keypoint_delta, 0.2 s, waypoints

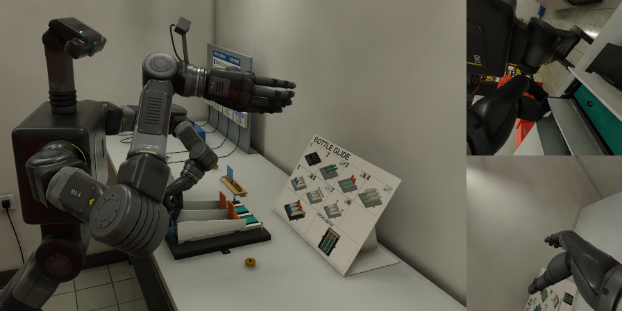R 76 175 911, 75 11 65, 64 8 -76, 96, tips 15 -12 123, 21 106 124, 4 106 125, -13 107 122, -28 104 102. L -176 650 1169, 6 87 -48, 95 11 31, 0, tips 15 -41 123, 23 -53 125, 6 -53 125, -10 -43 56, -22 -42 51. Base. Camera 721, 1 35 94, 100 -2 0

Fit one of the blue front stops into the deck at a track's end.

R500500500500500500500500500 L500503500500500500500500500t505463478i496521489m498520488r500500500l501500500 B500500500
